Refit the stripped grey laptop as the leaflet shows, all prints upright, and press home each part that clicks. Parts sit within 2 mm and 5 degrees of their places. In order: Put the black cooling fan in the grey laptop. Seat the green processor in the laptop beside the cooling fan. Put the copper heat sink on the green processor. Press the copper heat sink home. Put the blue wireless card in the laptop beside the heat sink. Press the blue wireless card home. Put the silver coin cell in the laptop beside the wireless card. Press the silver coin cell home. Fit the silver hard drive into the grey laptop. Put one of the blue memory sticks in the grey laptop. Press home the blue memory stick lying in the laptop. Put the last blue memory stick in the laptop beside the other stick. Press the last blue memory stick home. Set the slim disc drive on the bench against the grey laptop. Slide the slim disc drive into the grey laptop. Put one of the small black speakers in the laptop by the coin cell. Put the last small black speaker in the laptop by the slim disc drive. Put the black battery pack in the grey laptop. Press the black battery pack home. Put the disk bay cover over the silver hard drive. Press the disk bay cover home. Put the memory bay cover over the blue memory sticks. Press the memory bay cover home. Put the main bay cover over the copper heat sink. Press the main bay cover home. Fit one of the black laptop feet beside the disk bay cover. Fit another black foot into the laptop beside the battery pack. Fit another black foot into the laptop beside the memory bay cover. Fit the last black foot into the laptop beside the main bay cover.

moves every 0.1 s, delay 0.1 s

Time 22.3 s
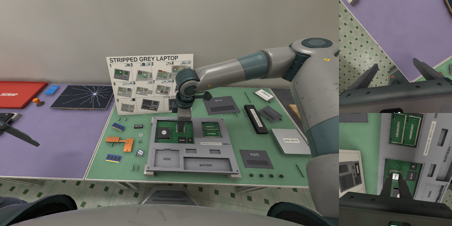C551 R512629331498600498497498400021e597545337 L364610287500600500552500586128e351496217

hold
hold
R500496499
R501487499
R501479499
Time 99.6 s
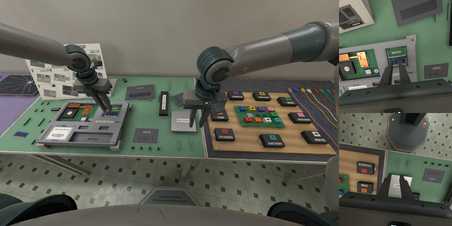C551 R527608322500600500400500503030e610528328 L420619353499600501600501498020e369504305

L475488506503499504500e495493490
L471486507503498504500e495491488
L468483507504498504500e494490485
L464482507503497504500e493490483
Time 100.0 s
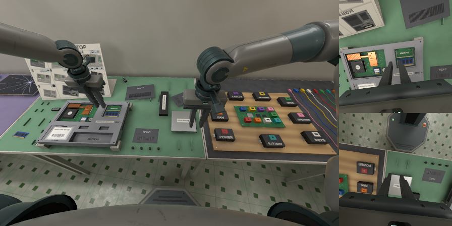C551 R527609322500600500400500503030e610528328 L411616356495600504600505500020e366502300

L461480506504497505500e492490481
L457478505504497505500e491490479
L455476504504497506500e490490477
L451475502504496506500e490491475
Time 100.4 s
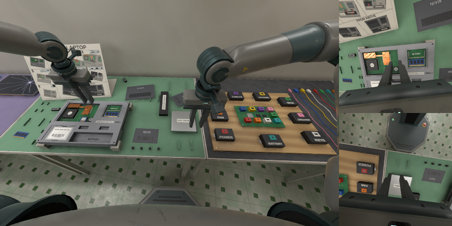C551 R527609322500600500400500503030e610528328 L398609358490599508599509503020e363499293

L449475500504496506500e490491474
L447475497503496505500e489492471
L446474495503496505500e488494470
L445474492503496505500e488496469
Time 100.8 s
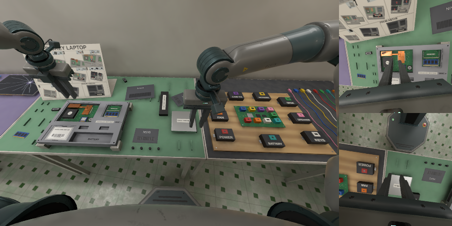C551 R527609323500600500400500503030e610528328 L380601358484598512599515508020e359496283

L444475489503495505500e487497468
L443476486503495505500e488498467
L444478483502495504500e487501467
L445480480502495504500e487504467
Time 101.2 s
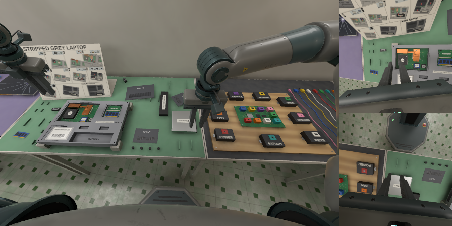C551 R527609323500600500400500503030e610528328 L361593355479597515597519514020e354495270

L446483477501495503500e487507467
L447486475501495503500e487509467
L449489473500496502500
L452492472500496501500
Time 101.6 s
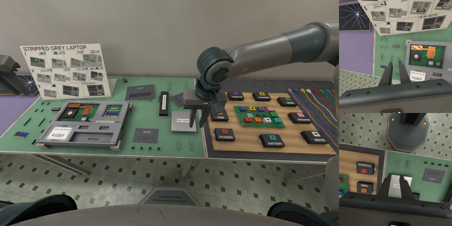C551 R527609323500600500400500503030e611528328 L343588347476596515596521520020e349498258

L455496471
L458500470499497500500e488519472
L461504470499498499500e488522474
L465507471498498498500e488525477
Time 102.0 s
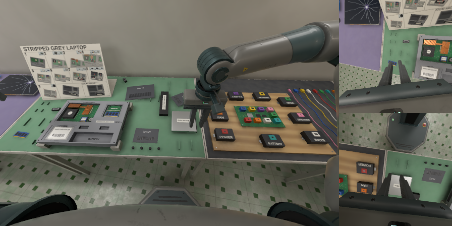C551 R527609323500600500400500503030e611528328 L327587338476596514595521523020e344503246

L468510472498499498500e488526479
L472513474498499498500e489527482
L476516476498500497500e489529485
L480518478497501497500e490530488
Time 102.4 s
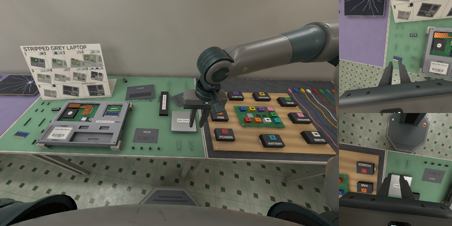C551 R527609323500600500400500503030e611528328 L316591329479597512595518524020e340511238

L483519481497502496500e490532492
L486521483497503496500e491532493
L489521486497504496500e492532495
L492521489497504496500e493530498
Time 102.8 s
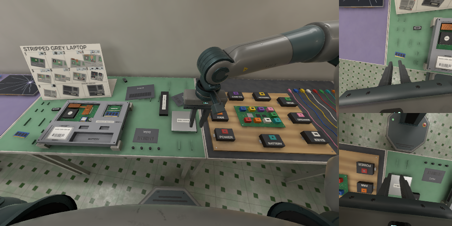C551 R527609323500600500400500503030e611528328 L310598323484598510597514521020e337521233

L495521491497505496500e493531502
L497520494498505496500e494529503
L499520496498506496500e495527505
L501518499498506497500e496525506
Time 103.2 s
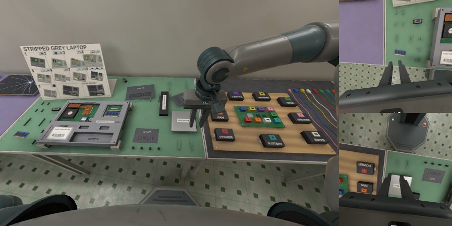C551 R527609323500600500400500503030e611528328 L308606320490599508598509515020e335531232

L502517500497506497500e496525510
L503515502497506497500e497522511
L503514503498507497500e497521512
L504512504498507498500e498518512
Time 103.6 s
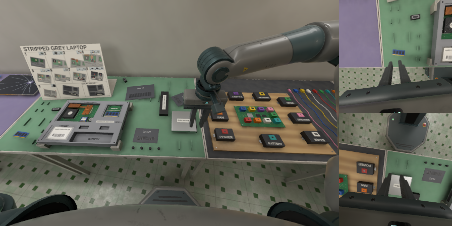C551 R527609323500600500400500503030e611528328 L308612321494600505600505508020e334539234

L504510505498507498500e498517512
L505509506498506498500e499514514
L504507506498506498500e499512514
L504506506498506499500e500509512
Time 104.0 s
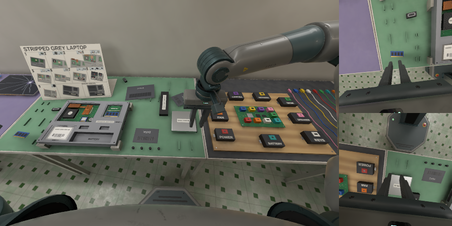C551 R527609323500600500400500503030e611528328 L309616323497600503600503500020e333544237

L504504506499506499500e499508512
L504503506499505499500e500507512
L504502506499505499500e499507512
L504502505499504499500e500506511
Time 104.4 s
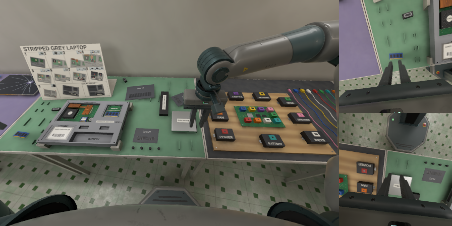C551 R527609323500600500400500503030e611528328 L310618325499600502600501493020e333547241

L503501505499504500500e500506510
L503500504499503500500
L503499503499503500500
L502499502
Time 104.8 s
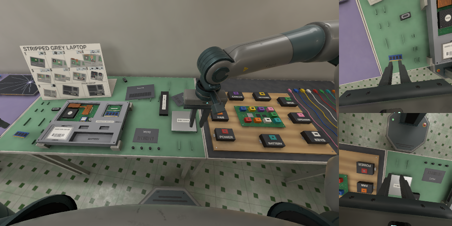C551 R527608323500600500400500503030e611528328 L311618327500600500599500489020e333548244

L501499501500502500500
L501499501
hold
hold
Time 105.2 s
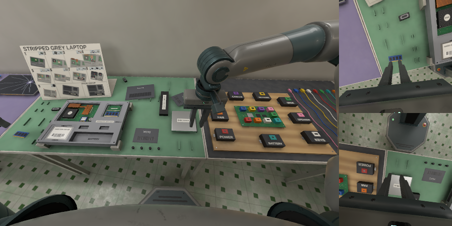C551 R527608323500600500400500503030e611528328 L311618328500600500599500487020e333549245

hold
L501507498500500500540
L501517498500501500540
L500530497500501500540
L500538498500501500540
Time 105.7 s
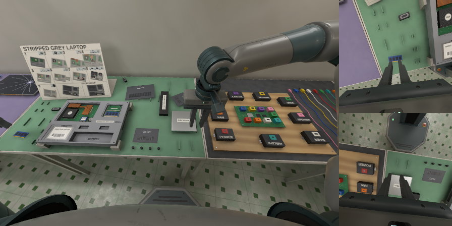C551 R527608323500600500400500503030e611528328 L312621328500600500599500486020e333549245

L501539498500501500540
L501535498500500501519
L501526498501500501500
L501519499
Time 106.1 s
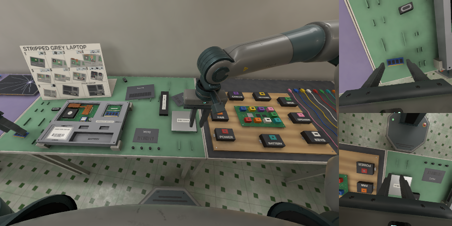C551 R527608323500600500400500503030e611528328 L311634327500600499599500485079e333550246

hold
L501504499
L500500499500500500500
hold
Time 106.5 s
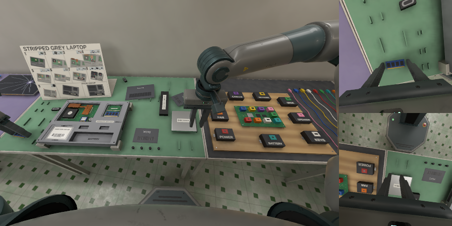C551 R527608323500600500400500503030e611528328 L312639327500600500599500485079e333551247

hold
hold
L501499499500500500476
hold
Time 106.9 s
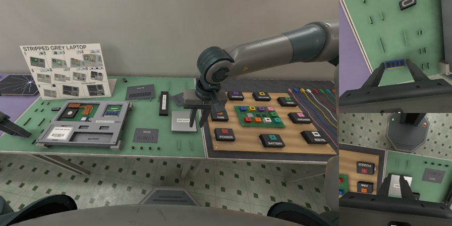C551 R527608323500600500400500503030e611528328 L311639327500600500599500485079e333551247

hold
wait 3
L502486500
L506472503
L519458512
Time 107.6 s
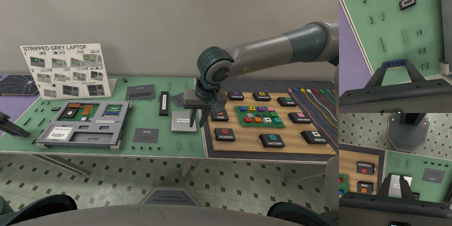C551 R527608323500600500400500503030e611528328 L312638327500600500599500485066e333551247

L535454523500499500500
L551464534500498500500
L562479539
L570491537500498500500
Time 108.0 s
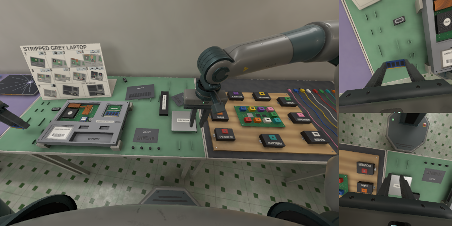C551 R527608323500600500400500503030e611528328 L318626332500600500599500486066e334551250

L575496533500498500500
L578497527
L580497522500498499500
L581498519500497499500e511511539
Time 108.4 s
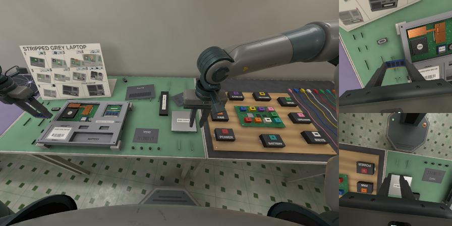C551 R527608323500600500400500503030e611528328 L341623345499600500599501488066e336555261

L582497516500497499500e513510541
L582498515
L582497514500498499500
L581498514500498499500
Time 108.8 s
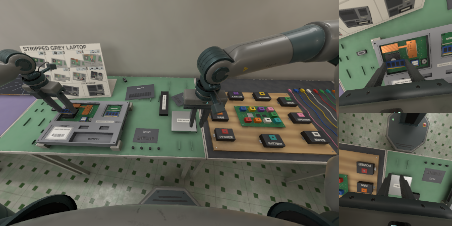C551 R527608323500600500400500503030e611528328 L372622352499600500600501492066e339559274

L582498514500497499500
L581498514
L579497513500498500500e535511555
L571497512500498500500e535509550
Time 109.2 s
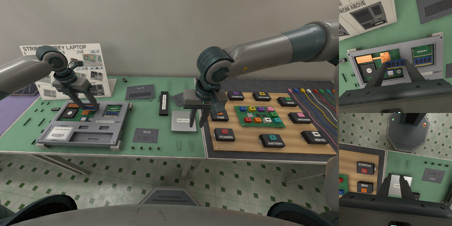C551 R527608323500600500400500503030e610528328 L399622358500600500600500495066e347564291

L560499510e532508542
L542505507e524508529
L526509504
L512508501
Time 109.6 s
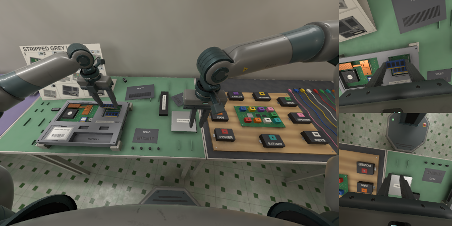C551 R527609322500600500400500503030e610528328 L420622361499600500600501496066e358567305

hold
hold
hold
hold
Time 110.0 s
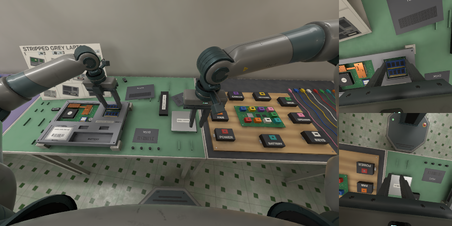C551 R527608322500600500400500503030e610528328 L423625362500600500600500496066e359568307

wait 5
L501500499500499500500
L500502499
L500504499
L500504499
hold
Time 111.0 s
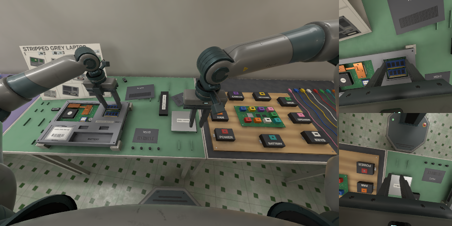C551 R527608322500600500400500503030e610528328 L423626362500600500600500497066e359568307

hold
hold
L501499499500500500510
L501499499500500500504
hold
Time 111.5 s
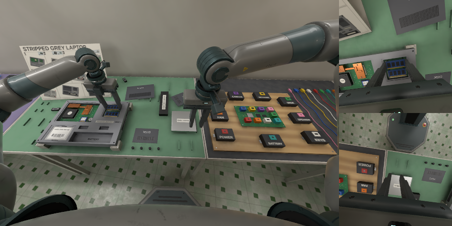C551 R527608322500600500400500503030e610528328 L423626362500600500600500497070e359569307

L500497499
L500495499
hold
hold
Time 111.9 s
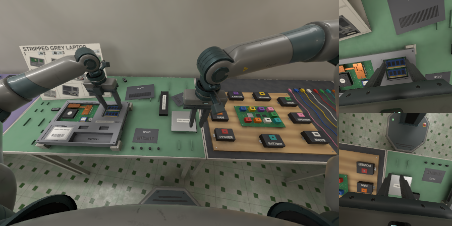C551 R527608322500600500400500503030e610528328 L423626362500600500600500497070e359569307

L501497499
hold
hold
hold
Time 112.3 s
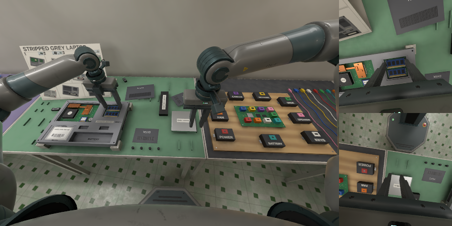C551 R527608322500600500400500503030e610528328 L423625362500600500600500497070e359568307

L501500499501499500460
L501501499501499500460
L500501499500499500460
L500501499500500500486
L500504499
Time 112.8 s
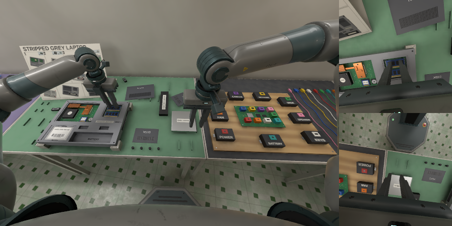C551 R527608322500600500400500503030e610528328 L423626362500600500600500498024e359569307

L501509499
L501511499
L501511499
L501514500
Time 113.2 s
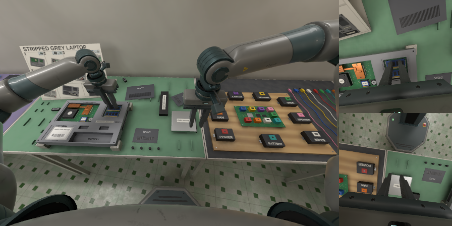C551 R527608323500600500400500503030e610528328 L423627362500600500600500498019e359569307

L501517499
L501518499
L501517499
L501512499
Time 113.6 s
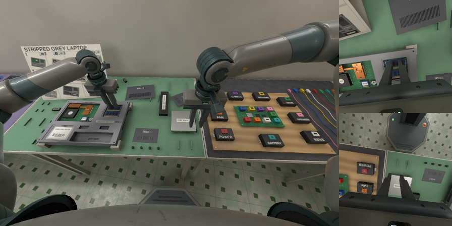C551 R527609323500600500400500503030e610528329 L422628363500600501600500498019e359570308

L501506499
L501500499
L501493499
L501484499
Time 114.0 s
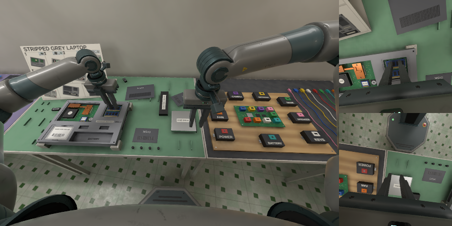C551 R527609323500600500400500503030e610528329 L423627363500600500600500498019e359570307

L501476499
L501479499
L501488499
hold
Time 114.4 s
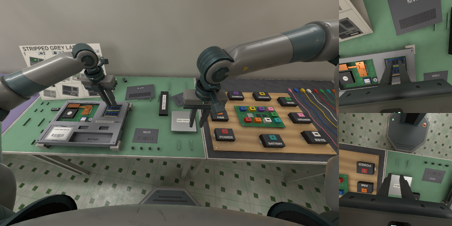C551 R527608322500600500400500503030e610528328 L423622362500600500600500498019e359567307

hold
hold
hold
R500499499500500500470 L487498499500500500480
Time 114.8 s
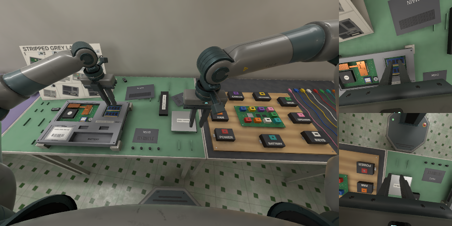C551 R527608322500600500400500503030e610528328 L423621362500600500600500498019e359567307

L477498497
L479498487
R502500499500499500500 L497498475
R511501499500494500500 L528498468e504502504
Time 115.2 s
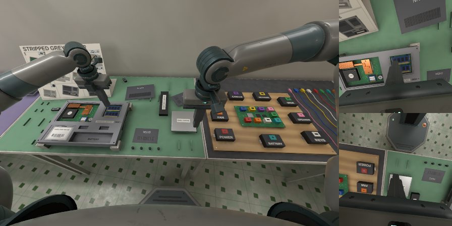C551 R527608322500600500400500503000e610528328 L417621360500600500600500498000e356566303

R522503501500486500500 L554498467e518505521
R534506508500475500500 L572499469e532507536
R540509517500465500500 L578499470
R537511530500458500500 L579498471e546500546
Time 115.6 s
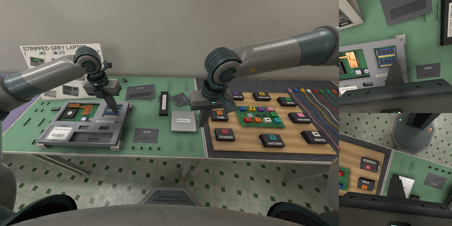C551 R534610324500600500401500484000e616529325 L434621350500600501600500498000e360567308

R528511541501455500500 L578498471e552496547
R516511553501454500500 L577498471e559494547
R505510560501453500500 L578499472e563489546
R495510562501454500500 L578499474e569490543
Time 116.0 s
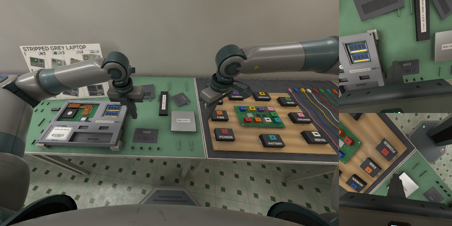C551 R542613339500600500422500437000e625535320 L460620341499600501600501498000e376567323

R487510559501454500500 L578499475e575493539
R474510551501457500500 L579499477e580500534
R464510544501460500500 L580499479e583502529
R460509532501464500500 L579499482
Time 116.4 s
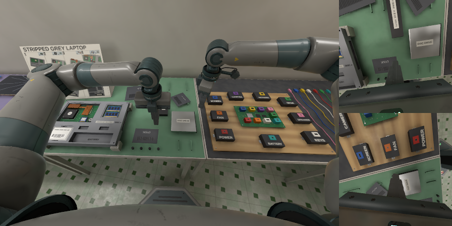C551 R537618358500600499463499407000e617539325 L487620333499600500600501498000e400565337

R463508521501469500500 L577499484
R470508512502479500500 L570500486
R478509507 L560502488
R487508503501496500500 L544504492
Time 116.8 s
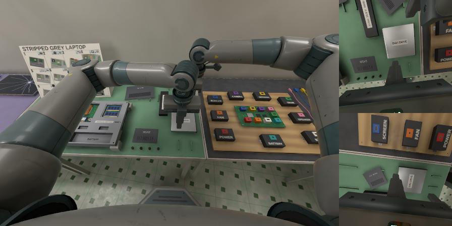C551 R526620365500600500496500400000e604542333 L513620328499600500600501498000e428564344

R494506501 L529506495
R498503500 L515506497500500500500
L506505498
hold
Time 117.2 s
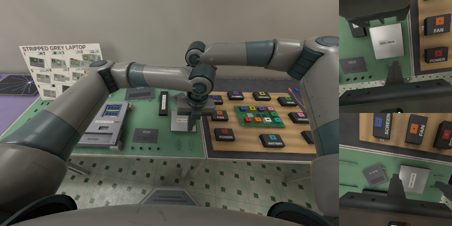C551 R524623366500600500498500400000e601543334 L523622326499600500600501498000e441566345

hold
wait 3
R498499499
L498499499
hold
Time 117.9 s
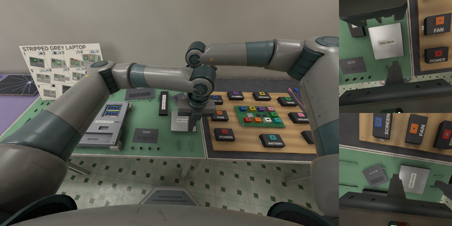C551 R524623366500600500498500400000e601543334 L523623326499600500600501498000e442566345

hold
R499498499
hold
hold
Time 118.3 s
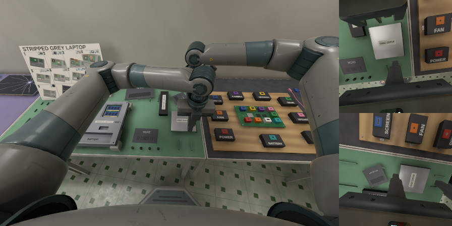C551 R523623366500600500498500400000e601543334 L522623326499600500600501498000e441566345

R499508498 L499508499
R500517497500501500500 L499518498500501499500
R500527496 L499527497
R500529497 L499529497
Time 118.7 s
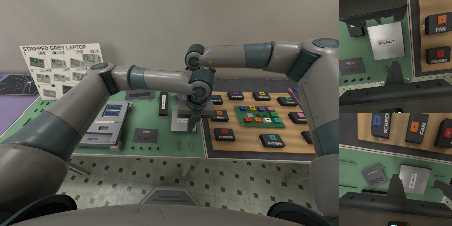C551 R523626366500600500497500400000e601545334 L522626326500600500600500497000e441568344

R500525498e499514501 L499525498
R499518498e498509502 L499519499
R499510499
L500504499
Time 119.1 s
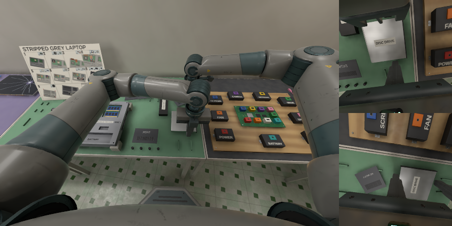C551 R524634365500600500497500400000e601550335 L522635326500600500600500497000e440574343

L500500499
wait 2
R499499497 L499499502
R499499494 L500499505
R499499491 L500499508
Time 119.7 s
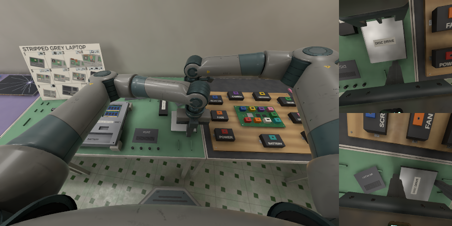C551 R524635365500600500497500400000e601550335 L522635326500600500600500497000e440574343

R499499490 L500499508
hold
L499499506
hold
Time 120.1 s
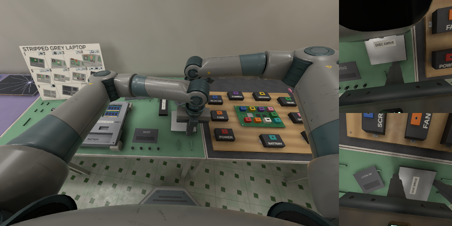C551 R524635364500600502497502400000e601550334 L523635327500600498600500497000e440574343

hold
R499488492 L499487506
R495477492 L495476506
R476474492 L476472506
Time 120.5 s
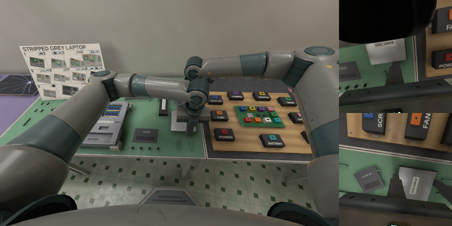C551 R524634364500600502497502400000e602549334 L522635327500600498600500496000e439574343

R453481492 L454479505
R433491492 L433488506
R422496492 L424494506
R420499491e426503517 L421497505e419492485
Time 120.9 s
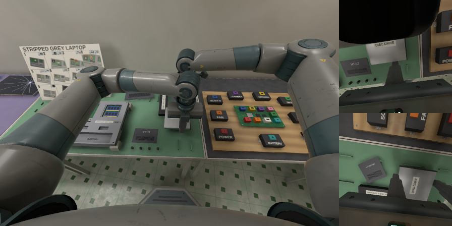C551 R512627364500600502496502400000e591546338 L511628327500600498600500496000e428570343

R420500490e425504513 L422498504e418493479
R422500490e426504508 L423497504
R425500491497499501500 L426497505
R433502491 L435500505
